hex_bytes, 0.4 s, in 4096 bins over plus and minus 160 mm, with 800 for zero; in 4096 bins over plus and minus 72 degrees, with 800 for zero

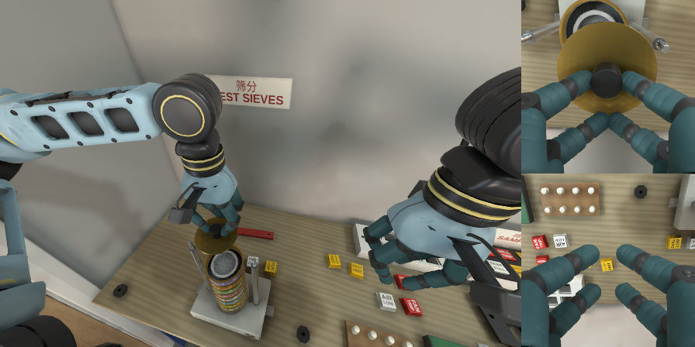R 198 266 120, 0 100 0, -97 0 25, 12, tips 19 -14 131, 19 14 131, -19 14 131, -19 -14 131. L -84 285 216, -1 100 1, -98 -1 21, 18, tips 18 16 131, 19 -18 132, -19 -6 127, -19 7 127. Base. Camera 601, 0 61 79, 100 0 0

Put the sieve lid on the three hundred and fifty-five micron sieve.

8007F8803800800800E37800800800800800800800800800800800800877795A0D8007FF811F86800800800800800800800800800800800800800800800
